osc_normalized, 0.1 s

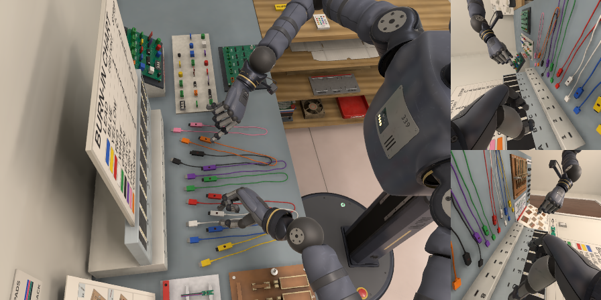R 519 -146 182, 81 10 -57, -9 99 4, 72, tips 15 -12 123, 15 106 124, 6 44 75, -10 40 67, -21 39 60. L 493 129 182, 82 5 -57, -9 100 -4, 11, tips 15 -28 124, 15 -64 125, 6 -44 74, -10 -40 66, -21 -39 60. Base. Camera 512 449 992, -3 -53 -85, -100 2 2

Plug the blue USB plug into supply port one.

[0.028, 0.007, -0.024, 0.000, -0.001, -0.042, -0.49, 0.000, 0.000, 0.000, 0.000, 0.000, 0.000, 0.000, 0.000, 0.000, 0.000, 0.000, 0.000, 0.000, 0.000, 0.000, 0.020, 0.001, -0.024, 0.000, 0.000, 0.000, 0.77, 0.000, 0.000, 0.000, 0.000, 0.000, 0.000, 0.000, 0.000, 0.000, 0.000, 0.000, 0.000, 0.000, 0.000, 0.000, -0.001, 0.000, -0.001]
